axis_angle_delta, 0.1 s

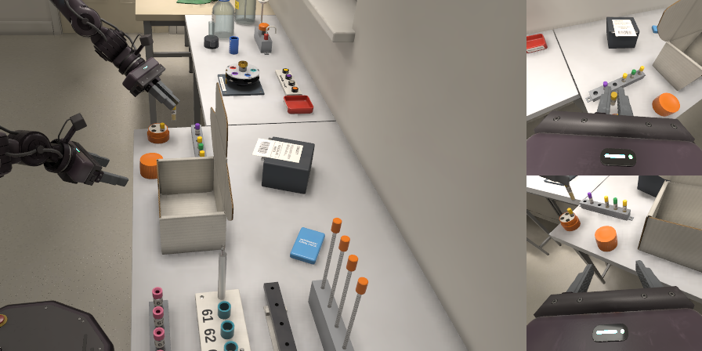R 314 95 62, 68 40 -62, 50 -86 0, 78. L 461 308 113, 70 -43 -57, -53 -85 -1, 11. Base. Camera 427 -865 776, 19 77 -60, 98 -19 7

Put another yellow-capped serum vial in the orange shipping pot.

right position: 0.0 -0.1 0.0; rotation: 0.65 -0.73 0.20 0.1
left position: -2.3 1.6 -0.1; rotation: -0.01 0.00 -1.00 11.0; gripper: 0.0
base: 0.0 0.0 0.0
